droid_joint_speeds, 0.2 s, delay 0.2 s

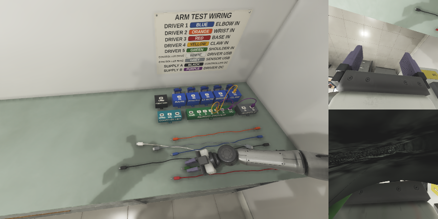R joints 63 62 -104 117 139 -22 88, 369 -154 846, 2 88 -47, -100 2 0, 23. L joints 159 76 -126 128 121 -106 52, 311 366 1218, 0 0 -100, 0 -100 0, 94. Torso joints 329. Base. Head -10 52. Camera 234 -13 1471, 61 -11 -79, -17 -98 0

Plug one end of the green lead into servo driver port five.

[0.01, 0.02, -0.01, 0.03, -0.02, 0.02, 0.01, 1.00, 0.00, 0.00, 0.00, 0.00, 0.00, 0.00, 0.00, 0.00, 0.000, 0.000, 0.000, 0.00, 0.00, 0.00]
